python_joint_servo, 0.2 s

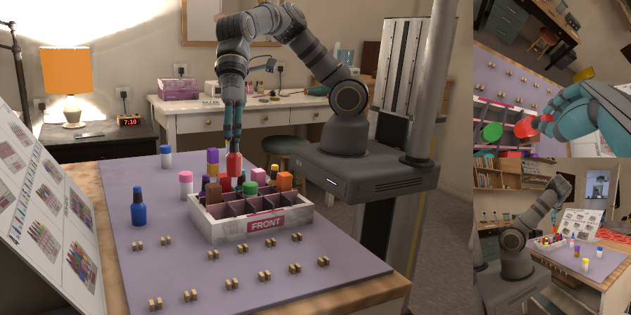R joints 41 43 81 94 -29 46 -23, 494 211 190, 0 0 -100, 48 88 0, 9, tips 13 31 104, 18 53 104, 4 52 102. Torso joints 471. Base. Camera 767 843 377, -38 -87 -32, -92 39 2
arm.servo_j([0.716, 0.749, 1.418, 1.635, -0.507, 0.804, -0.397])
arm.gripper.move(0.009)
arm.move_thumb(0.013, 0.031, 0.104)
arm.move_index(0.018, 0.053, 0.104)
arm.move_middle(0.004, 0.052, 0.102)
torso.move(0.471)
base.move(0.000, 0.000, 0.000)

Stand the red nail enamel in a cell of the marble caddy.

arm.servo_j([0.707, 0.762, 1.412, 1.643, -0.541, 0.799, -0.379])
arm.gripper.move(0.000)
arm.move_thumb(0.013, 0.038, 0.102)
arm.move_index(0.018, 0.049, 0.103)
arm.move_middle(0.004, 0.048, 0.100)
